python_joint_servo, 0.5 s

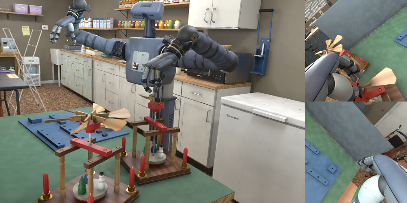R joints 114 56 -70 115 88 -102 57, 461 -228 412, 0 0 -100, 100 0 0, 96, tips 15 -12 123, 21 106 124, 4 106 125, -13 107 122, -28 104 102. L joints 94 80 -76 88 100 -69 -9, 545 466 286, 5 -8 -100, -95 30 -7, 13, tips 15 -33 124, 24 -61 125, 7 -61 125, -10 -41 65, -22 -40 57. Torso joints 701. Base. Camera 1236 1057 466, -74 -63 -24, -66 75 5
right.servo_j([1.997, 0.979, -1.221, 2.005, 1.530, -1.773, 1.001])
right.gripper.move(0.096)
right.move_thumb(0.015, -0.012, 0.123)
right.move_index(0.021, 0.106, 0.124)
right.move_middle(0.004, 0.106, 0.125)
right.move_ring(-0.013, 0.107, 0.122)
right.move_little(-0.028, 0.104, 0.102)
left.servo_j([1.647, 1.394, -1.318, 1.531, 1.738, -1.199, -0.151])
left.gripper.move(0.013)
left.move_thumb(0.015, -0.033, 0.124)
left.move_index(0.024, -0.061, 0.125)
left.move_middle(0.007, -0.061, 0.125)
left.move_ring(-0.010, -0.041, 0.065)
left.move_little(-0.022, -0.040, 0.057)
torso.move(0.701)
base.move(0.000, 0.000, 0.000)

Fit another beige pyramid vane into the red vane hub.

left.servo_j([1.729, 1.295, -1.338, 1.650, 1.898, -1.301, -0.298])
left.gripper.move(0.019)
left.move_thumb(0.015, -0.030, 0.124)
left.move_index(0.024, -0.064, 0.125)
left.move_middle(0.007, -0.064, 0.125)
left.move_ring(-0.010, -0.041, 0.066)
left.move_little(-0.021, -0.040, 0.060)
